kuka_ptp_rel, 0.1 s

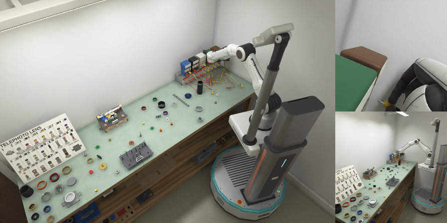R joints -12 46 82 -97 66 118, 841 -37 929, 40 -26 -88, 32 -86 39, 0, tips 24 53 154, 26 78 157, 9 64 89, -15 61 80, -31 59 72. Torso joints 515. Base. Camera -786 791 2110, 69 -11 -72, -23 -97 -7

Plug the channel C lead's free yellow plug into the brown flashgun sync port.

PTP_REL {A1 -0.16, A2 0.92, A3 -1.76, A4 0.77, A5 0.80, A6 -1.41}
SET_thumb({thumb_x 0.8, thumb_y 1.6, thumb_z -0.7})
SET_index({index_x 0.3, index_y -1.5, index_z -0.4})
